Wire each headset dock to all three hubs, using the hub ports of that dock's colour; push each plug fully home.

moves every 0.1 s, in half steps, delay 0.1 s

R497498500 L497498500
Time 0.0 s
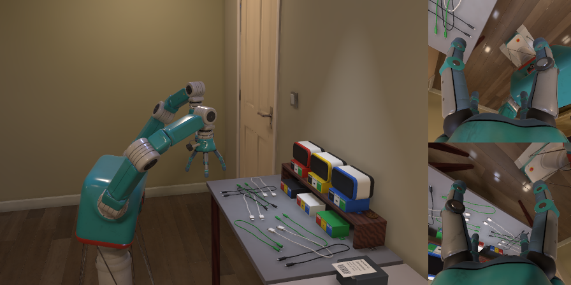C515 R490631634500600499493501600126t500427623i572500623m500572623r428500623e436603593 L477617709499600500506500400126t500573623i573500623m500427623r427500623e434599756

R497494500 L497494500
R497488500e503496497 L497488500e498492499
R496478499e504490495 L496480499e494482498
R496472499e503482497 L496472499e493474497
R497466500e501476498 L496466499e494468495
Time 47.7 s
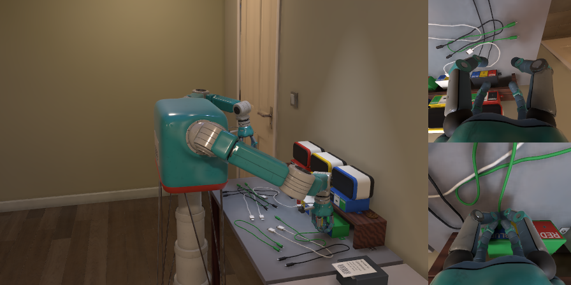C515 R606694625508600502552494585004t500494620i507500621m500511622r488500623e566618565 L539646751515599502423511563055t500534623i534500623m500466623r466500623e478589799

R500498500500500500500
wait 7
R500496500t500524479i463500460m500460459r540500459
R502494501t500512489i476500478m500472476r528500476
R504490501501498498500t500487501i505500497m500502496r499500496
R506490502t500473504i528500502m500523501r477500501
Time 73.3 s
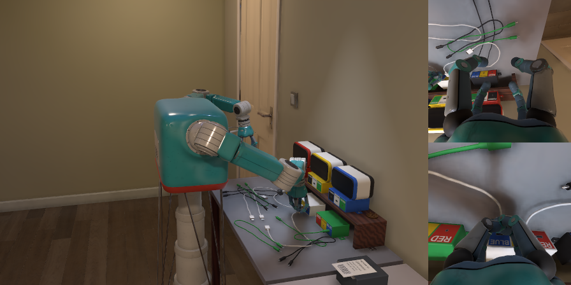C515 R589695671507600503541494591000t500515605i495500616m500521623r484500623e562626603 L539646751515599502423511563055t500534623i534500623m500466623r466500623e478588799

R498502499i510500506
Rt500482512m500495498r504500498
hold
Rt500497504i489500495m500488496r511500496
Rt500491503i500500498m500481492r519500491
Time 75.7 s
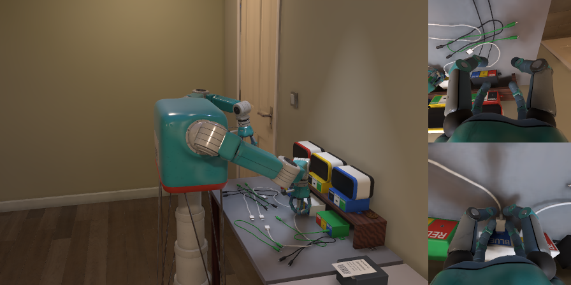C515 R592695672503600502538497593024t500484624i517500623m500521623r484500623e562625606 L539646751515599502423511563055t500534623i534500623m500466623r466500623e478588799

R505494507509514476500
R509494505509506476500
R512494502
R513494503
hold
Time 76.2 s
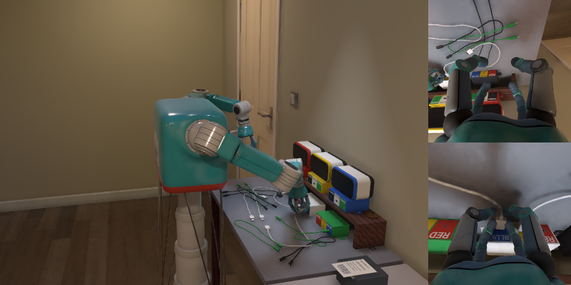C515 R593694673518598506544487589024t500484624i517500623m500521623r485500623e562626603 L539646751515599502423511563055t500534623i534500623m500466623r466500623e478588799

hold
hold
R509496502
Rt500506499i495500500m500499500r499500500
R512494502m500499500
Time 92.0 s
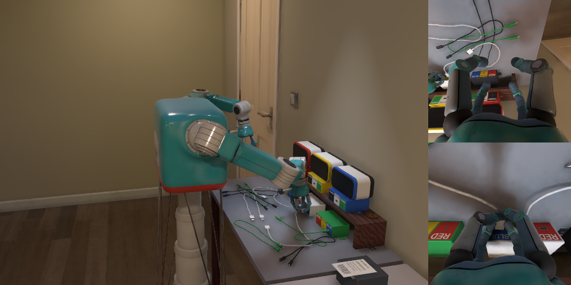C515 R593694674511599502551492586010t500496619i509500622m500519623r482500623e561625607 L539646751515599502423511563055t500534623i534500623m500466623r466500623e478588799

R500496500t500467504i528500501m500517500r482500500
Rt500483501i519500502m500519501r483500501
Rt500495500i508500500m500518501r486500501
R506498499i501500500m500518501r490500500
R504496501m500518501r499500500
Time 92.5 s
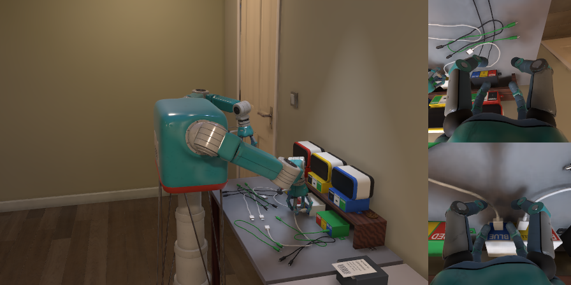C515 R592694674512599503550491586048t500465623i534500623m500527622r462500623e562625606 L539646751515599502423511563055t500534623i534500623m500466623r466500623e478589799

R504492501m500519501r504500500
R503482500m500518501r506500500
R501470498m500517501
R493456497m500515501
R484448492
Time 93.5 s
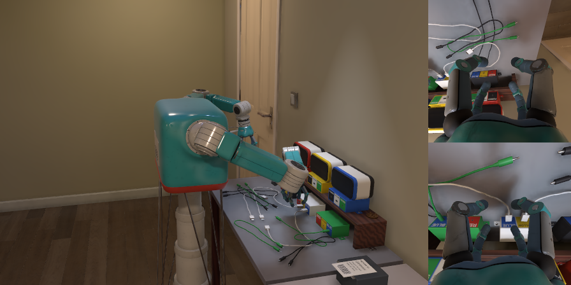C515 R584677660513599504550490586057t500466623i534500623m500537623r466500623e567622584 L539646751515599501423511563055t500534623i534500623m500466623r466500623e478589799

R485458405
R485456405500496500500e493474404
R486456406501496498500e489466403
R487456405500496497500
R487458405
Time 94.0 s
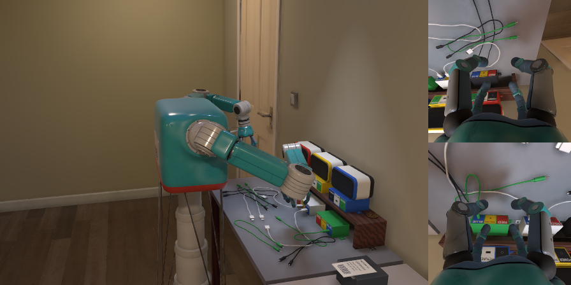C515 R581666634514599505547489588055t500466623i534500623m500534623r466500623e564615557 L539646751515599501423511563055t500534623i534500623m500466623r466500623e478588799

R486458406500496500500
R485458405
R486456403500498500500
R486456406501498498500
R488460413501496498500
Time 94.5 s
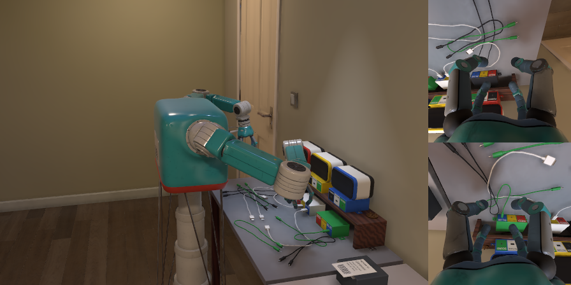C515 R577655608515599505544488589055t500466623i534500623m500534623r466500623e552601532 L539646751515599501423511563055t500534623i534500623m500466623r466500623e478588799

R489464422
R491470436
R492476452
R496486473
hold
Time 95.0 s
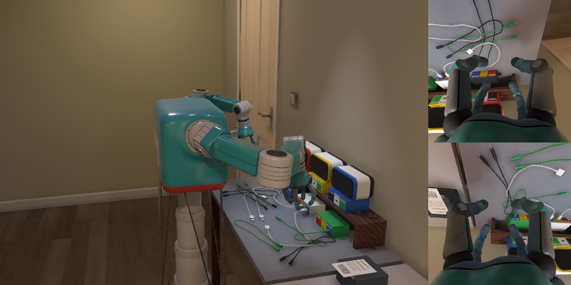C515 R575647590516599506543488590055t500466623i534500623m500534623r466500623e539589520 L539646751515599502423511563055t500534623i534500623m500466623r466500623e478588799

hold
hold
hold
hold
R500500500
hold
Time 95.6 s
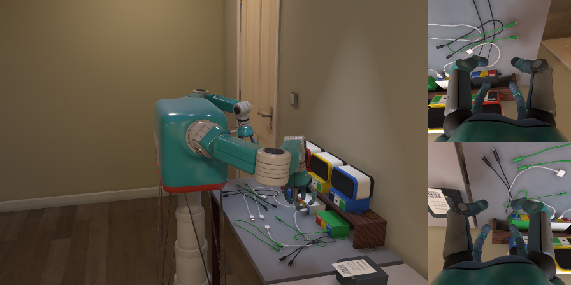C515 R575647590515599506543488590055t500466623i534500623m500534623r466500623e539589520 L539646751515599502423511563055t500534623i534500623m500466623r466500623e478588799

hold
R497498500
hold
B500500499
B500500493
B500500480
B500500463
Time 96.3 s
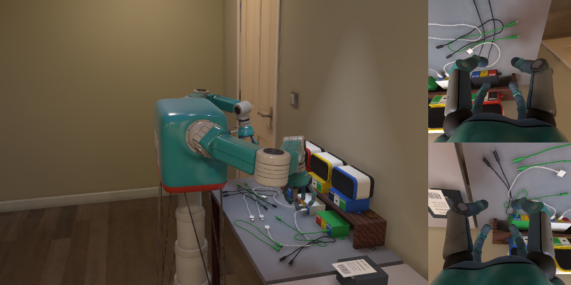C515 R574647588516599506545488589055t500466623i534500623m500534623r466500623e537589519 L541646750515599501424511564055t500534623i534500623m500466623r466500623e481588799

R497496497 L500496497 B500499450
R500498497 B500498440
B500497432
R498498499 B500495427
B500493427
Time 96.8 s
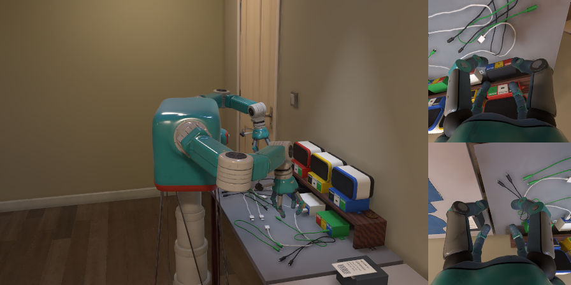C515 R554647567517599502565488575055t500466623i534500623m500534623r466500623e505589509 L563646732515599497442511581055t500534623i534500623m500466623r466500623e513589795

B500491429
L501498498 B500489434
B501488442
B501486452
B502484466
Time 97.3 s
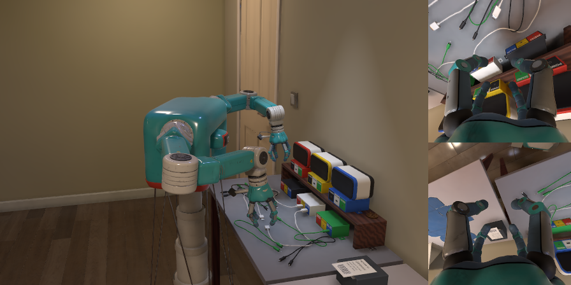C515 R536647554517599498578488561055t500466623i534500623m500534623r466500623e473589507 L577646714514599495459511591055t500534623i534500623m500466623r466500623e545589784

L497498503 B503483479
R502498501
hold
hold
hold
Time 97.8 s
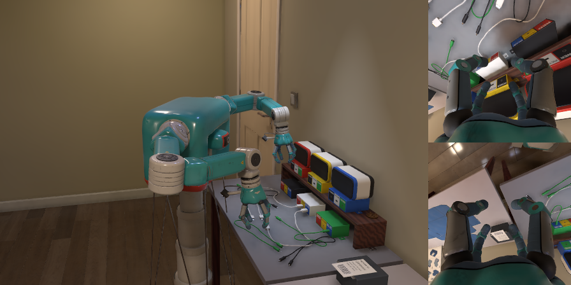C515 R533647552516599498581488558055t500466623i534500623m500534623r466500623e468589508 L580646710514599494463511592055t500534623i534500623m500466623r466500623e550589782

hold
L486512517500500503500t500497501i497500501m500503500r504500500 B500500500
L470526537501494508500t500496499i494500499m500508498r508500498
L456534551500474516500t500484495i477500492m500524491r524500491
L455538556499452520500t500495499i493500498m500507498r507500498
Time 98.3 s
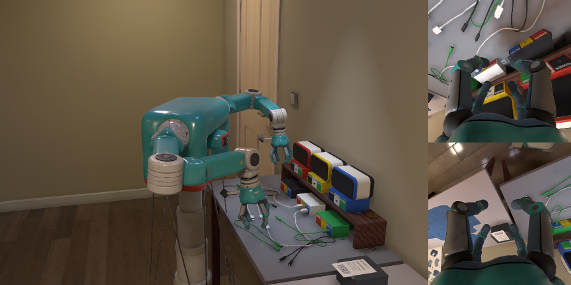C515 R532647552517599498581488558055t500466623i534500623m500534623r466500623e467589508 L574651717508600495455508589040t500528622i526500622m500475621r475500621e544586786

L460538552501442521500t500503502i504500502m500494502r494500502
L462534549502438520500i511500504
L463532545503438518500
L466530542506438515500
L470528540507438511500
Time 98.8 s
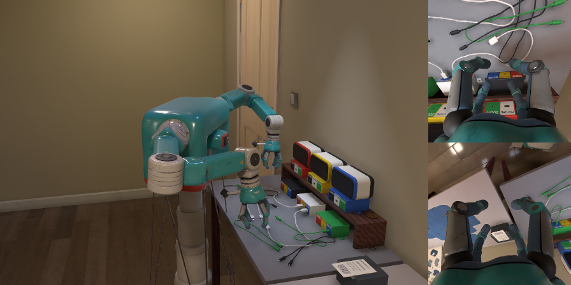C515 R533647552516599498581488558055t500466623i534500623m500534623r466500623e468589508 L563662731491600497411493545048t500531624i530500623m500470623r469500623e536582791

L470526540507438511500
L468524539508438509500
L468524536509438508500
L468526536511438506500
L470526537510438503500
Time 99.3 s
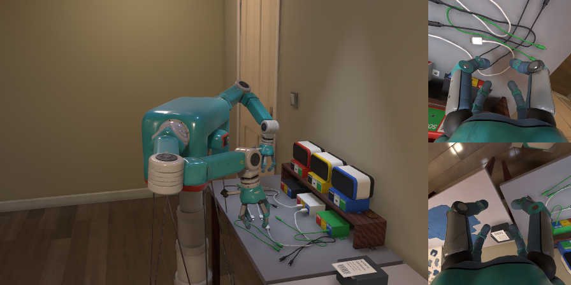C515 R533647552516599498581488558055t500466623i534500623m500534623r466500623e468589508 L555669740485599498401485493048t500531624i530500623m500469623r469500623e530578793

L470526537512440502500
L468528539512440502500
L466530542513438500500
L465530543513438497500
L461534545515440491500
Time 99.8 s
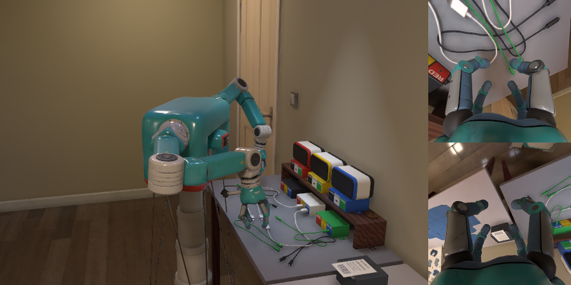C515 R533647552516599498581488558055t500466623i534500623m500534623r466500623e468589508 L547677751485599501422489438048t500531624i530500623m500469623r469500623e526574794

L461540545517444485500
L471544533517458483500
L483540517515472481500
L492524506510486488500
hold
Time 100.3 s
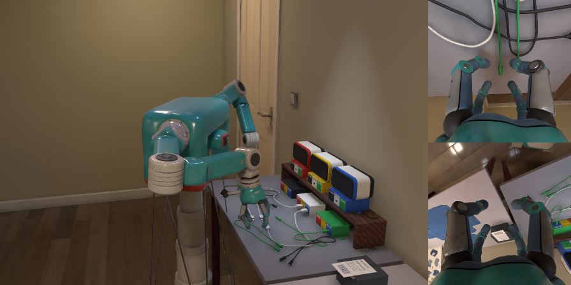C515 R533647552516599498581488558055t500466623i534500623m500534623r466500623e468589508 L541688758497599510447507415048t500531624i530500623m500469623r469500623e524579795

hold
hold
L497518507500498500500t500494500i495500500m500505500r505500500
L493538515
L493536512500498500500t500494500i495500500m500505500r505500500
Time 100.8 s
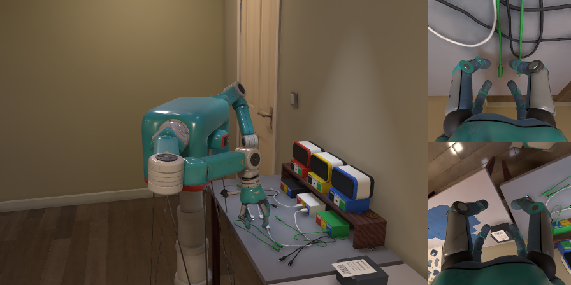C515 R533647552516599498581488558055t500466623i534500623m500534623r466500623e468589508 L540692760497599511448508415041t500527624i527500623m500472623r472500623e523582796

L496524505t500494500i495500500m500505500r505500500
L500516500t500494500i495500500m500505500r505500500
L500512500t500494500i495500500m500505500r505500500
L500508500t500494500i495500500m500505500r505500500
L500504500t500494500i495500500m500505500r505500500
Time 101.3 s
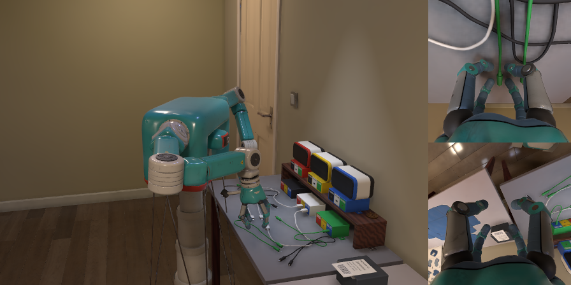C515 R533647552516599498581488558055t500466623i534500623m500534623r466500623e468589508 L539697760497599511448508415026t500518623i521500623m500479623r479500623e523587796

Lt500494500i495500500m500505500r505500500
L500504503t500494500i495500500m500505500r505500500
Lt500495500i495500500m500505500r505500500
Lt500495500i495500500m500506500r505500500
Lt500495500i495500500m500501500r506500500
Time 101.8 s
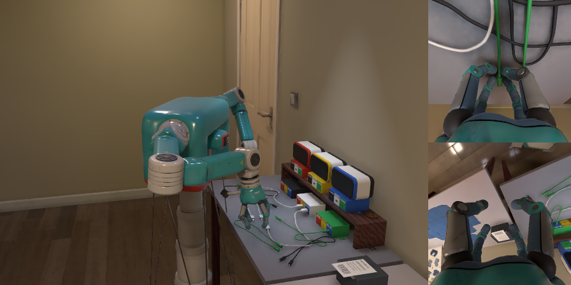C515 R533647552516599498581488558055t500466623i534500623m500534623r466500623e468589508 L540697760497599510448507415012t500510623i514500623m500484624r485500624e523587796

Lt500500499i495500500r501500500
L501502506t500501499i494500500r500500499
Li494500500m500501499
L499500504t500492496i490500494m500513494r513500494
Lt500479487i473500479m500530480r531500479
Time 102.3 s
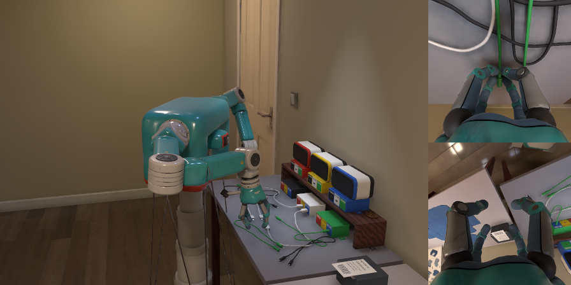C515 R533647552516599498581488558055t500466623i534500623m500534623r466500623e468589508 L540697760497599511448508415010t500509623i509500623m500486623r486500623e523587796

Lt500469476i463500461m500541463r542500462
Lt500474480i467500469m500536470r537500469
Lt500476482i469500472m500534472r535500471
Lt500478483i471500474m500532474r533500473
hold
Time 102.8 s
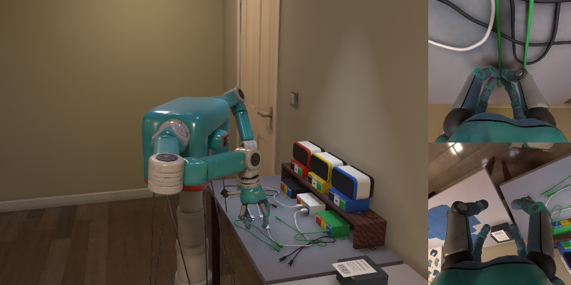C515 R533647552516599498581488558055t500466623i534500623m500534623r466500623e468589508 L540697760497599511448508415006t500507622i507500622m500488622r489500622e523587796

hold
L500496500
L500492500
L500488500
L500468500496500502500
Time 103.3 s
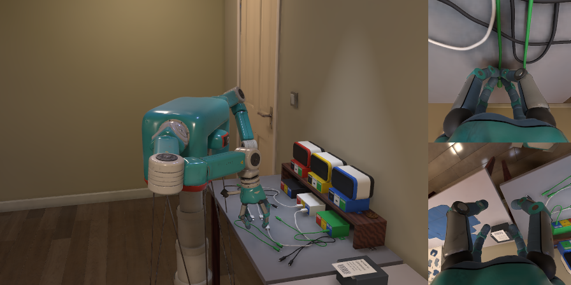C515 R533647552516599498581488558055t500466623i534500623m500534623r466500623e468589508 L540696760497599511448508415006t500507622i507500621m500488622r489500622e523586796

L501446498492500509500
L512428492491506514500
L528418479489516514500
L542420464490522512500
L550432448493524512500
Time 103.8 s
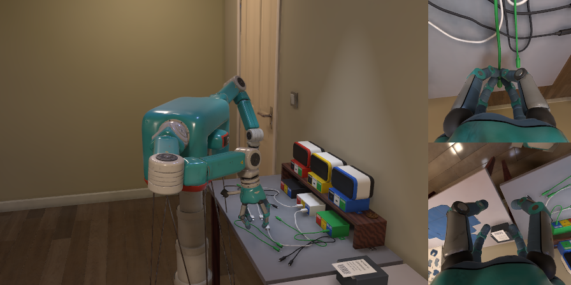C515 R533647552516599498581488558055t500466623i534500623m500534623r466500623e468589508 L545678756488599504440495420006t500507622i507500621m500487622r489500622e524570793

L553448432497528507500
L552464421500532503500
L548476413501534498500e557580487
L545482410501534493500
L542486408500536487500
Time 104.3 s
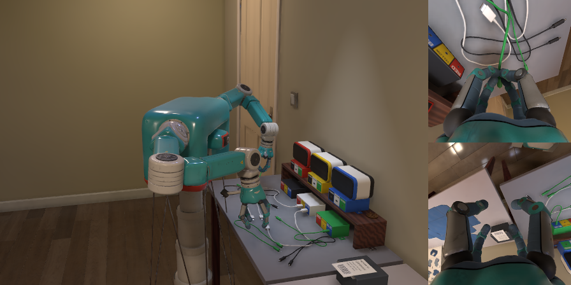C515 R533647552516599498581488558055t500466623i534500623m500534623r466500623e468589508 L559669734488599507419494442006t500507622i507500621m500487622r489500622e536587791

L540488406500538482500
L540490406500540482500
L537494407498540483500
L536500405497540487500
L533504406498540493500
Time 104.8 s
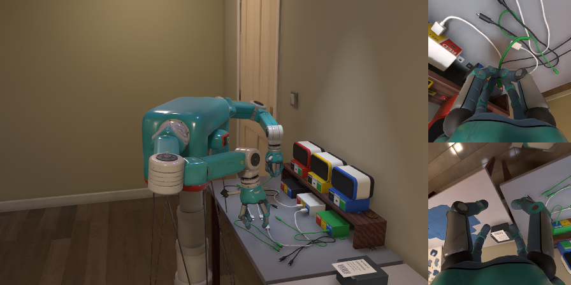C515 R533647552516599498581488558055t500466623i534500623m500534623r466500623e468589508 L570667709506600507403507475006t500507622i507500621m500487622r489500622e554605776

L530508403500542497500
L530510403501540498500
L529512405503540497500
L527512403503538497500
L527514403501536498500
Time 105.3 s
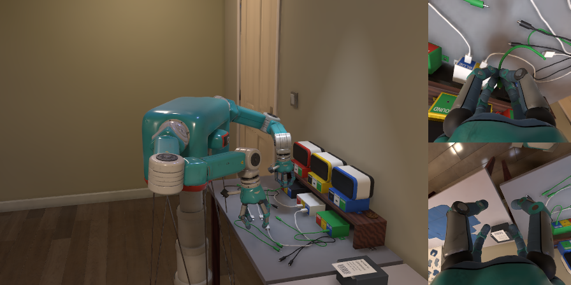C515 R533647552516599498581488558055t500466623i534500623m500534623r466500623e468589508 L579671682510599506401509513006t500507622i507500621m500487622r489500622e567615751

L526518405501536498500e530510409
L523524405503534497500e524508411
L522528407501530496500e515510409
L522532410500528497500t500477483i470500474m500533473r534500472
L522538412501524498500t500475479i467500468m500536467r537500466
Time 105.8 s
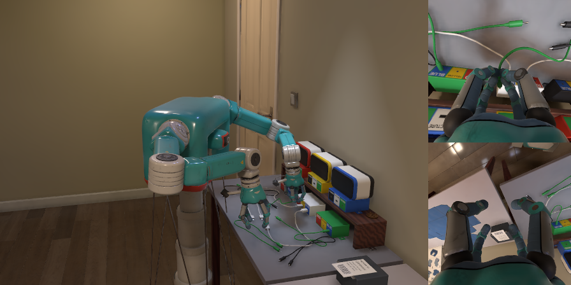C515 R533647552516599498581488558055t500466623i534500623m500534623r466500623e468589508 L585678656513599504410510542006t500506622i507500621m500487622r489500622e573618726

L527548429501518498500t500472476i464500463m500539462r540500461
L530554450501514498500t500471474i463500460m500540459r541500458
L529552477
L525544497498502499500
L515528504t500474478i466500466m500538465r538500464
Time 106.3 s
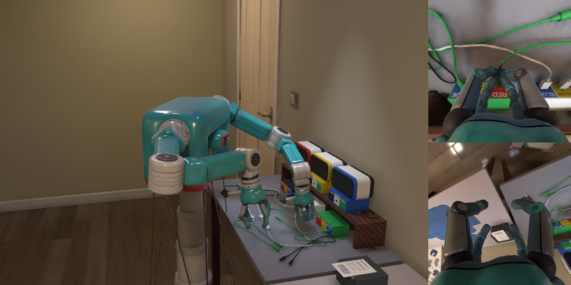C515 R533647552516599498581488558055t500466623i534500623m500534623r466500623e468589508 L594693645514599503415510552000t500504620i504500620m500493620r494500620e570623712

Lt500478483i471500474m500534472r533500472
Lt500482487i476500480m500524481r525500480
Lt500486490i481500485m500520486r521500485
Lt500489493i486500490m500515491r516500490
Lt500493496i491500494m500509494r510500494
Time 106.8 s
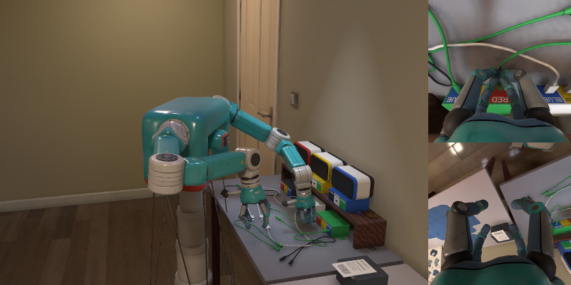C515 R533647552516599498581488558055t500466623i534500623m500534623r466500623e468589508 L594694645514599503415511552000t500505621i505500620m500492621r493500621e570623712

Lt500497498i497500498m500503498r505500497
Lt500497499i497500499r505500498
hold
Lm500504498
Lt500496498i496500498m500505498
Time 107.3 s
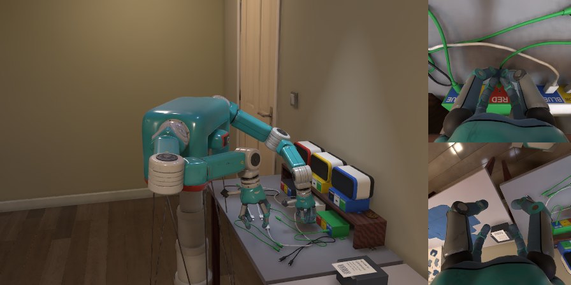C515 R533647552516599498581488558055t500466623i534500623m500534623r466500623e468589508 L594694645514599503415511551002t500506622i506500621m500490621r491500622e570623712

L500498500r507500497
hold
hold
hold
hold
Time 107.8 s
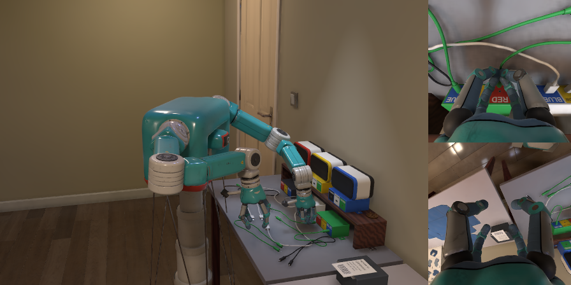C515 R533647552516599498581488558055t500466623i534500623m500534623r466500623e468589508 L594694645514599503415511551002t500506622i506500621m500490622r491500622e570623712

hold
hold
hold
hold
hold
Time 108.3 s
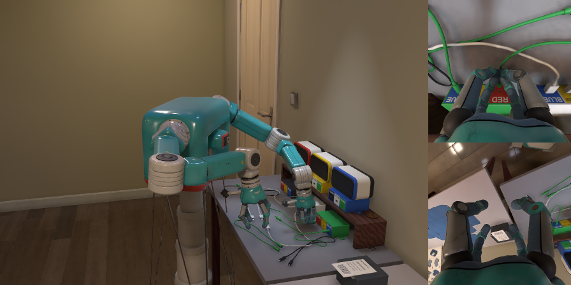C515 R533647552516599498581488558055t500466623i534500623m500534623r466500623e468589508 L594694645514599503415511551002t500506622i506500621m500490622r491500622e570623712

hold
hold
hold
hold
hold
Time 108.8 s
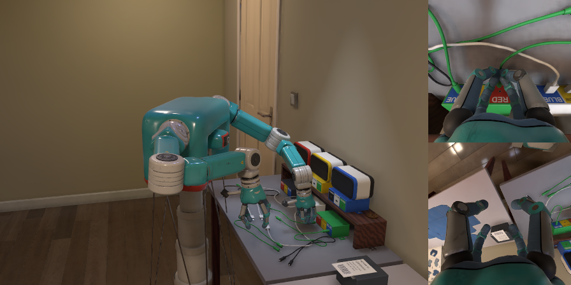C515 R533647552516599498581488558055t500466623i534500623m500534623r466500623e468589508 L594694645514599503415511551002t500506622i506500621m500490622r491500622e570623712

hold
hold
hold
hold
hold
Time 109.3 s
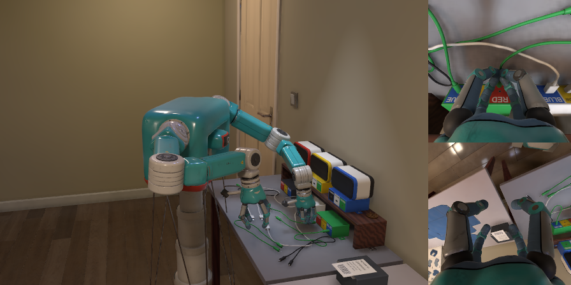C515 R533647552516599498581488558055t500466623i534500623m500534623r466500623e468589508 L594694645514599503415511551002t500506622i506500621m500490622r491500622e570623712

L493496499502498491500
L486494499504498485500
L486494499505496484500
L493496499505496484500
L497498500503498490500
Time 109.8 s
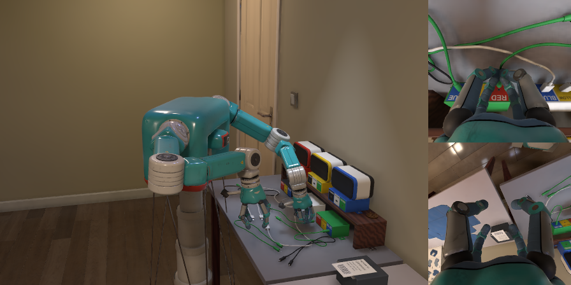C515 R533647552516599498581488558055t500466623i534500623m500534623r466500623e468589508 L592693645525596507415518550002t500506622i506500621m500490622r491500622e570624711

hold
hold
hold
L503496500
L507498501
L509500502
